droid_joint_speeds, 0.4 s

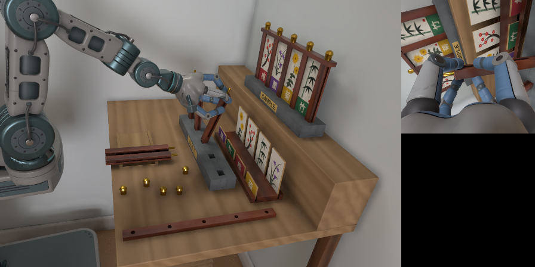R joints 68 -82 4 125 13 -15 -110, 655 -101 210, 92 0 -39, -19 87 -45, 30, tips 0 -25 157, 27 0 156, 0 24 157, -27 0 157. Torso joints 492. Base. Camera 250 -878 595, 35 79 -50, 93 -36 9

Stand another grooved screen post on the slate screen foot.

[-0.05, -0.48, 0.04, 0.30, 0.75, -0.42, 0.29, 0.91, 0.000, 0.000, 0.000, 0.000, 0.000, 0.002, -0.002, 0.000, 0.000, 0.000, 0.000, 0.000, -0.002, 0.000, 0.000, 0.000]
